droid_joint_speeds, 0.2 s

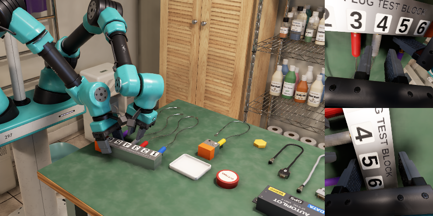R joints -20 45 115 -74 22 75, 643 -21 27, 33 7 -94, 21 -98 0, 66. L joints -18 55 75 -9 67 -52, 686 51 62, -23 -12 -97, -95 -20 25, 25. Camera 1470 -717 694, -59 68 -44, 75 66 2

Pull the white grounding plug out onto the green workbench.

[-0.01, 0.03, -0.09, 0.14, 0.02, -0.14, 0.30, 0.01, 0.07, -0.16, 0.07, 0.06, -0.07, 0.73]
